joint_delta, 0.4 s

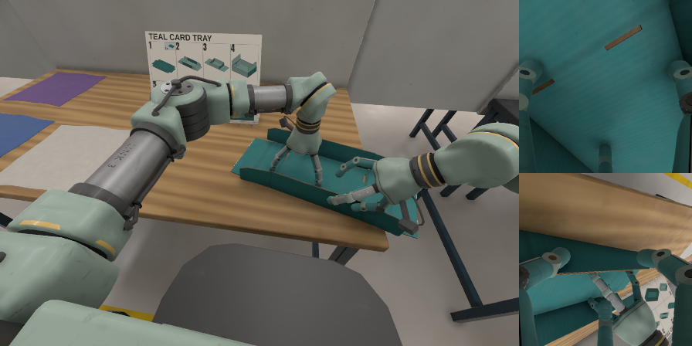R joints 93 61 -94 129 -100 57 157, 416 -130 887, 17 62 -77, 20 74 64, 83, tips 0 -52 147, 42 24 147, -41 24 147. L joints 90 5 -94 71 -121 104 19, 548 -28 814, 0 0 -100, 97 -25 0, 142, tips 0 82 147, 71 -41 146, -71 -41 146. Torso joints 245. Base. Head 10 48. Camera 100 12 1278, 65 12 -75, 18 -98 0

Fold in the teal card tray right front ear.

R504544488574471492541498t500503500i500500500m500500500 L490501498499498492497491t500497501i495506503m507502502 T499
